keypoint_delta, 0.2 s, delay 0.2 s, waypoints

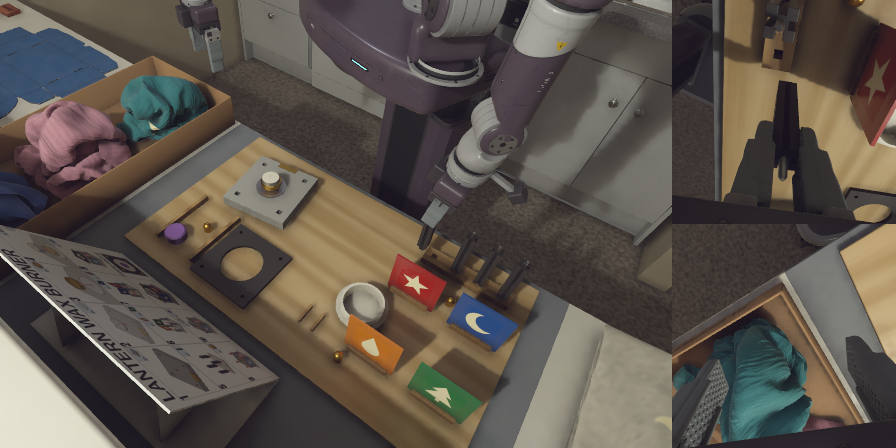R -269 513 909, 0 100 0, 56 0 -83, 94. L 212 564 489, -14 98 11, -59 1 -81, 19. Base. Camera 720, 4 78 63, 100 -6 0

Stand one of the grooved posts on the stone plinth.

R500500500500500500500500500 L386489523503500504494500491 B500500500
